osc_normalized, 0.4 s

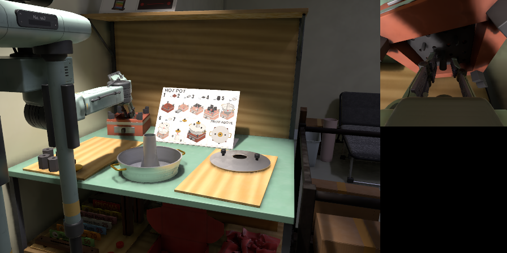R 1015 108 860, 49 -4 -87, 8 100 0, 32. Base. Camera -589 -667 1242, 94 24 -25, 25 -97 1

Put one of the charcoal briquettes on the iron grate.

[-0.152, 0.011, 0.406, 0.002, 0.071, 0.055, 0.15, 0.000, 0.000, 0.000]
